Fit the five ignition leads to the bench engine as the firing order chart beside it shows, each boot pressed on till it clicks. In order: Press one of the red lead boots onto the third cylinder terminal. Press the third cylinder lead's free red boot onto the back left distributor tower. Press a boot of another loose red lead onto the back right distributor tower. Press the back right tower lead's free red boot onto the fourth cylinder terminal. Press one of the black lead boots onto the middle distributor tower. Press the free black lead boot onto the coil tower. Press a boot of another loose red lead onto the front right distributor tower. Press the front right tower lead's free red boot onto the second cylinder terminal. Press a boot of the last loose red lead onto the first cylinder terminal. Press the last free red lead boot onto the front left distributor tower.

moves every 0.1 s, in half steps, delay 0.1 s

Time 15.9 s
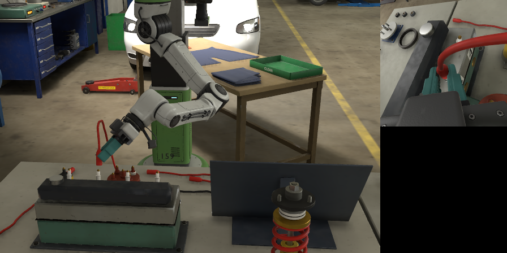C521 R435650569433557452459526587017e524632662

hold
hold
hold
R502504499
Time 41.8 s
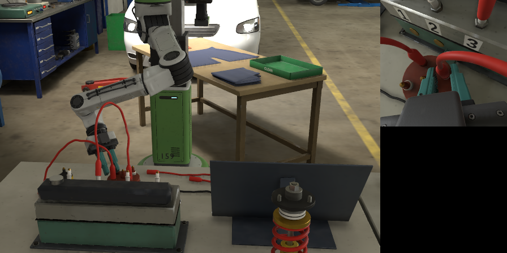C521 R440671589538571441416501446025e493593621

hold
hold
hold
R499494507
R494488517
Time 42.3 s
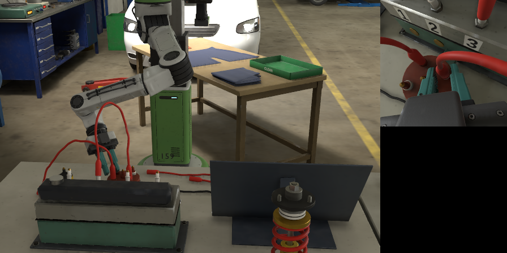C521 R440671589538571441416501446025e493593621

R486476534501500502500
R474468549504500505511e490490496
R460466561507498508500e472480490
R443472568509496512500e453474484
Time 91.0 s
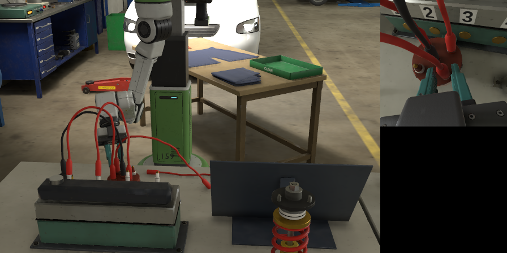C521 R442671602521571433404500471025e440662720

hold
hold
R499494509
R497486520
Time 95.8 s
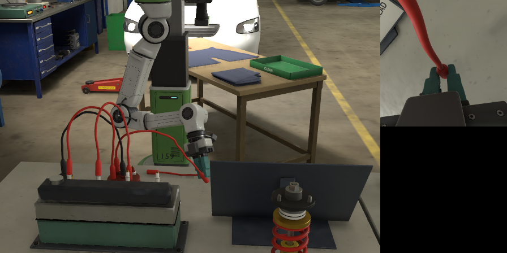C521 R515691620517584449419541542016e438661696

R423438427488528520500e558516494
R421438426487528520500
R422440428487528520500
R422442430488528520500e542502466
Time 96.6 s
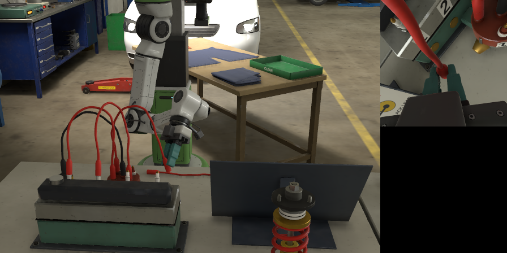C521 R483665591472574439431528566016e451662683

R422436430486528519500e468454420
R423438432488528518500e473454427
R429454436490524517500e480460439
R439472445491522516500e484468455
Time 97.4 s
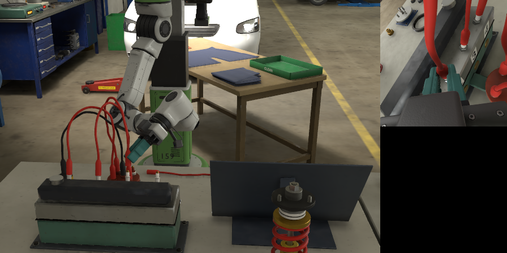C521 R457650567438555444448525582016e442647659

hold
hold
R500504500
R499510498
R500518496
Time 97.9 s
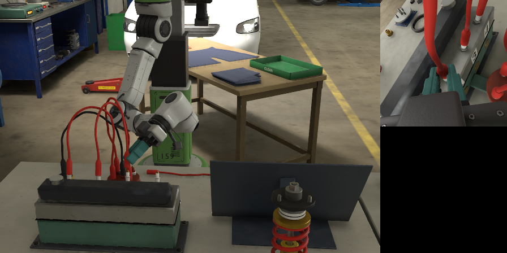C521 R457650567438555444449525582016e442647659

R500524494
R501528493
R499530492
R498528490
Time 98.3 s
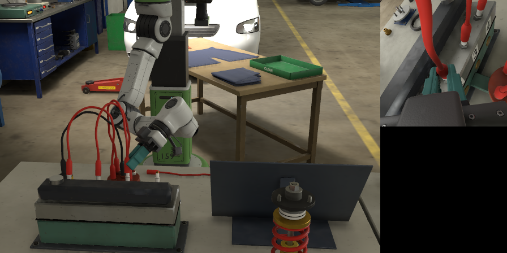C521 R457655566438555444449525582016e443648660

R497526493
hold
R498518494
hold
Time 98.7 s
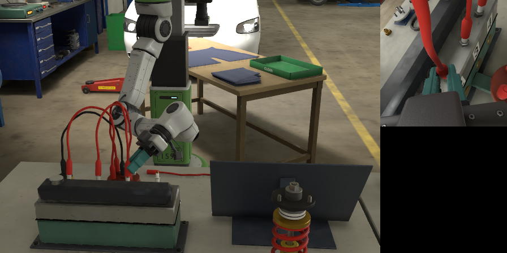C521 R457657565437553444449525582016e443649660

hold
R499512496
R499506498
R500504500501498497500
R500500500501498497510
R500500500501500497509
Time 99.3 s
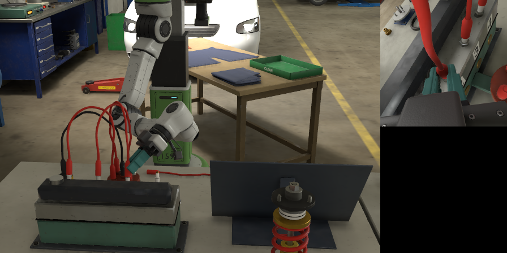C521 R457657565437554444449525582016e443649660

hold
hold
hold
hold
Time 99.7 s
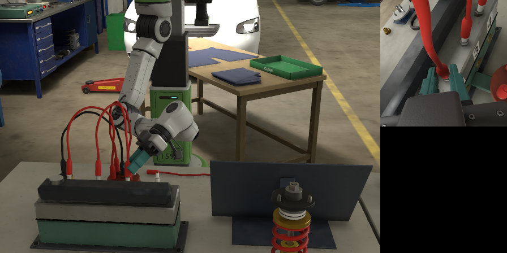C521 R457657565437554444449525582025e443649660

hold
hold
R505492507e495496498
R512486514
R525478524503500497500
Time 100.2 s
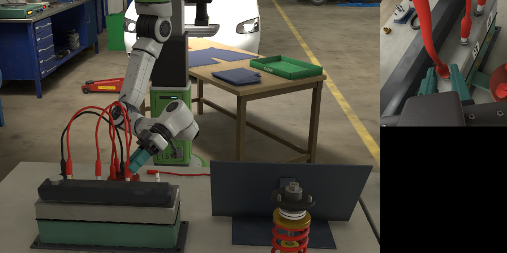C521 R458656566438555444449526582025e443649660

R542476535504500490511
R559488545507504480500
R571506553510506472500
R581524556511506468500e561526519
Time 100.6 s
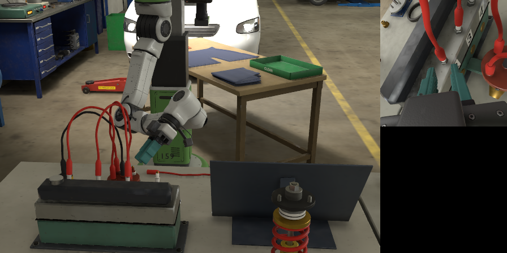C521 R468653574443563447453527584030e447650660

R582530555512504465500e589540540
R578534550513504467500e604540551
R569532548510504472500e596530552
R564530546509506475500e584522548
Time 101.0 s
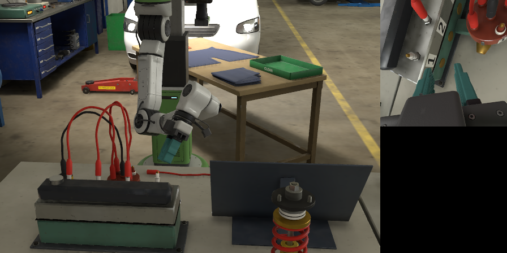C521 R484659585459579455462530588036e464657666

R563528544509506473500e574516544
R564526541510504472500e566510540
R564524541510504472500e557506540
R567526544510504472500e551506540
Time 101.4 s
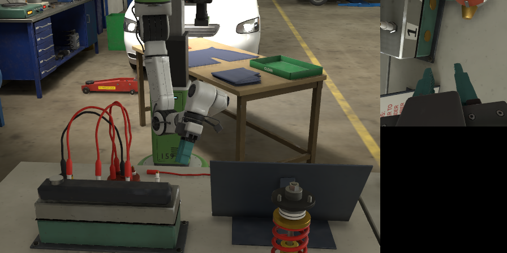C521 R498665594474589462472531591036e480660676

R571528547510504472500e540506540
R577530551511506470500e528506536
R584530555512506465500e512508534
R590532557513506462500
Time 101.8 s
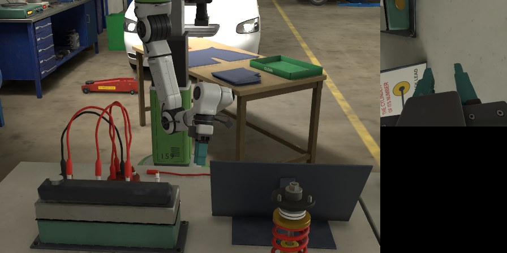C521 R513671604492595469482529594036e488662684

R590532559513506462500
R591532560513506462500
R590530559513504462500
R590530559513504462500
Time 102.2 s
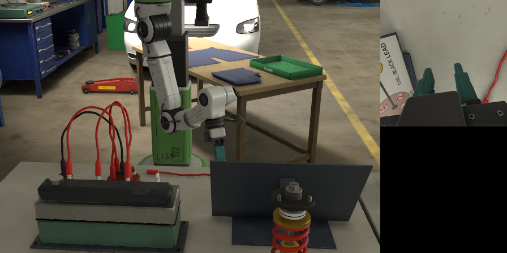C521 R532678616517596478493524597036e487664691

R590528559515506462500
R590528559515506462500
R590528557512506461500
R592528558512504461500
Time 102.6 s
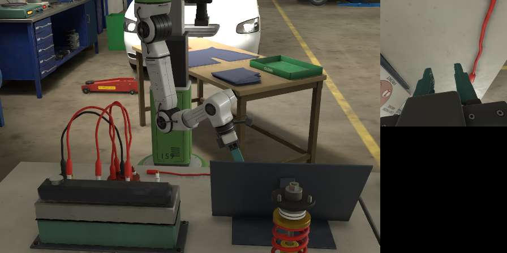C521 R551684628541590486502515599036e482666698

R592528558513504462500
R585528552512506465500
R578528544511506468500
R559524530507504474500
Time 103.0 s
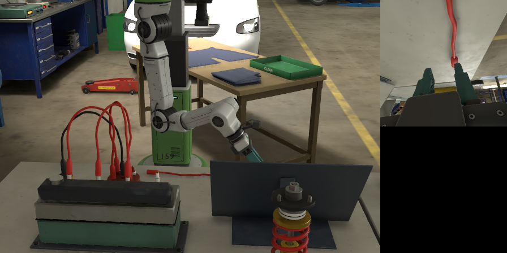C521 R569690639563577491509504600036e477667703

R538520515504502483500
R519510505
R509502501501500497500
R502500499
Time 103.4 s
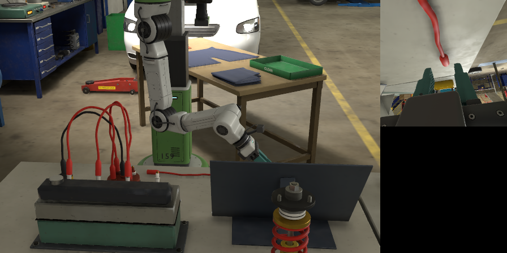C521 R577694642570571492510500599036e476667705

hold
hold
R513508499
R530520499
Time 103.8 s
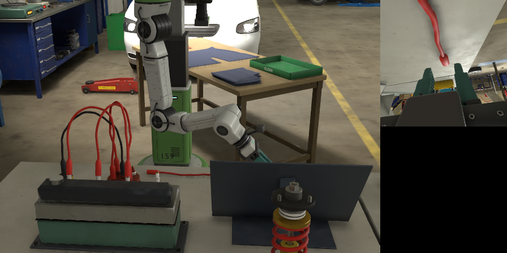C521 R577694642570571493510500599036e476667705

R542532498499498498500
R545536499
R534530499
R520520501500500500464
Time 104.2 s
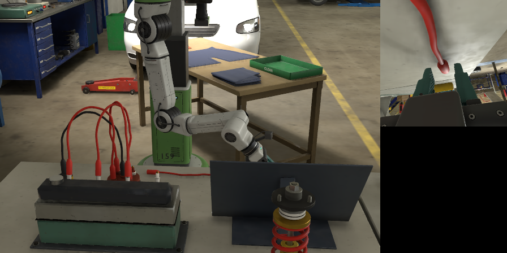C521 R585701642571570493509500600036e480667702

R508510499
R504504500
hold
hold
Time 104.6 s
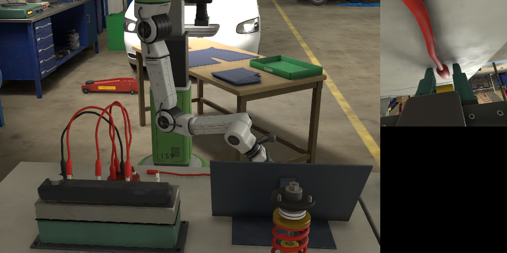C521 R587703641571570493509500600026e482666701

hold
hold
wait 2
R499490498499500503500
R497474497497498508500
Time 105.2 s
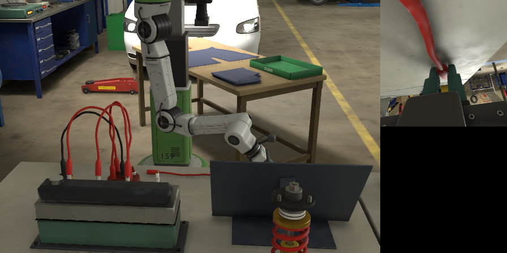C521 R587703642571570493509500600017e482666701

R491448493494498513500
R483428485491496521500
R470414473490496530500
R459410463488494535500
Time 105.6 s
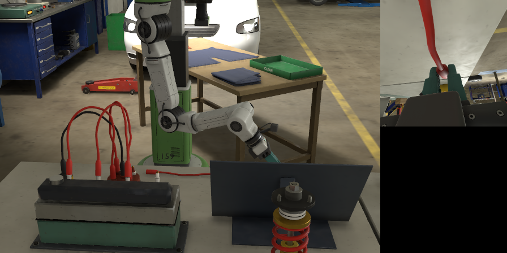C521 R585691639562578491507506600017e485666699

R452410455489494537500
R446412452487494538500
R441414448487494538500
R439422451488494535500
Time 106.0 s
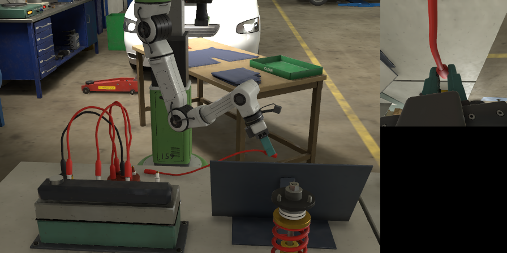C521 R574673630541590485500516599017e495662691

R455446462493498525500
R475472480495498515500
R485482484495498509500e521490498
R490478480493500505500e542486520
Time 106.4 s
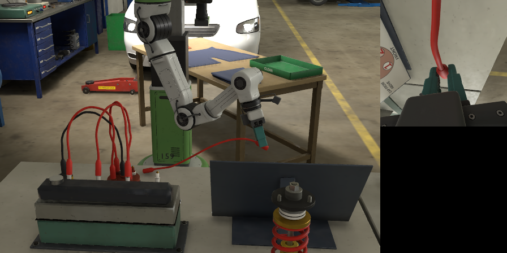C521 R566663623527594482495520598017e502657683

R490482485496500506500e563480539
R487492494499498509500e567478549
R485494495499498509500e558476543
R484492493499500507500e553476535
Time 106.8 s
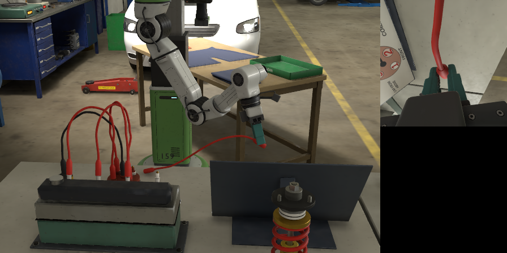C521 R563660621523595480494522597017e513654690

R486492493499500507500e543478526
R487490494499498507500e531482513
R486488493497498508500e521484504
R467478477495498515500e532476498
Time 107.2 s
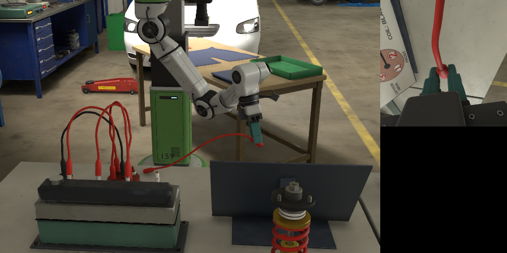C521 R561658619519596479492523597017e522649695

R441462455491496525500e544462487
R418454440487496533500e539462474
R407458436487496538500e529468469
R404466433487496538500e523472471
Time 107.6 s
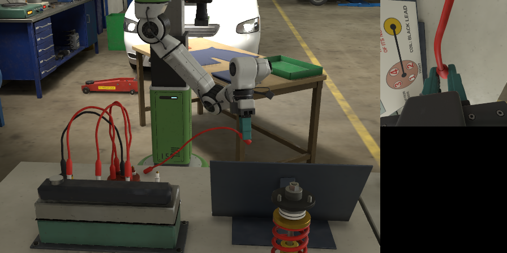C521 R547651610502596473485527595017e529643693

R402470432487494538500e520474475
R400476432484494536500e513478480
R400484432484494536500e504488479
R398488433485494538500e486504471
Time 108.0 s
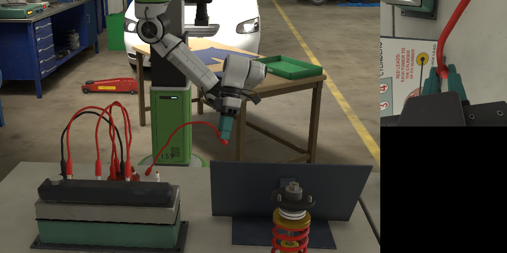C521 R527645596479591464473530592017e534637687

R395492432485496538500
R398496433486496536500
R399500435486494536500
R399502437486494536500
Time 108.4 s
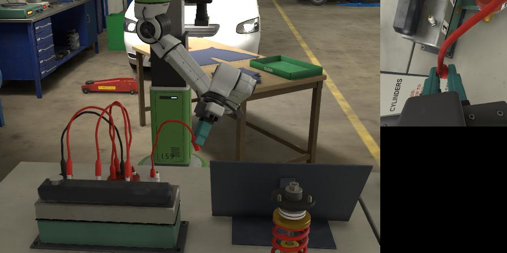C521 R506644582458579455462530588017e528640680

R399506437484494536500
R409512440487494533500
R423518447489494530500
R448522461492496523500
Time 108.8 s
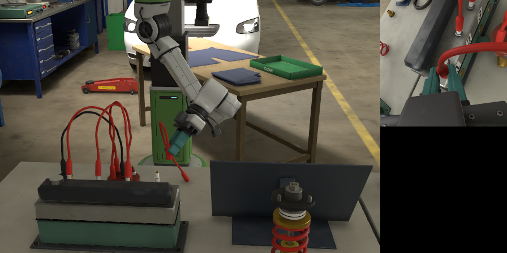C521 R486646570442562447452526584017e517646675

R471522475494498513500
R488512487
R496504495
hold
